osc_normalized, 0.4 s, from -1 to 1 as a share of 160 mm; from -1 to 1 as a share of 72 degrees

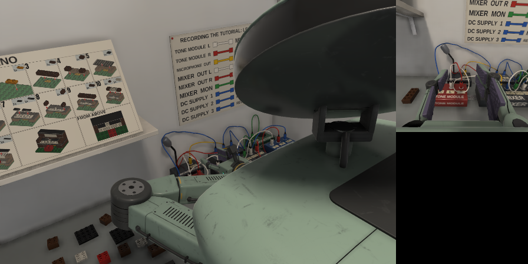R 716 -183 179, 99 0 -12, 0 -100 3, 60. Base. Camera -19 294 706, 78 -45 -43, -53 -84 -8

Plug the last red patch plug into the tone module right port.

done
